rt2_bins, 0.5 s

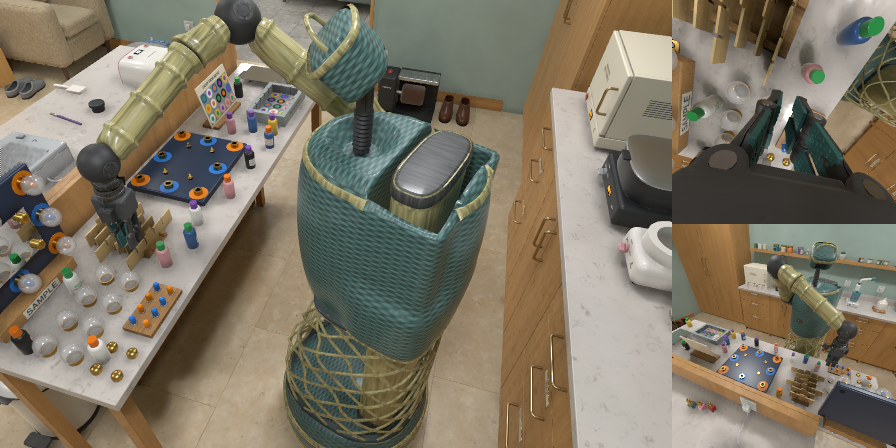R 489 381 152, 0 0 -100, -91 -41 0, 16. Base. Camera -379 798 1015, 37 -61 -70, -84 -54 2

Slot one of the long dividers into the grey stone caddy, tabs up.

0 127 129 128 128 128 128 218 128 128 108
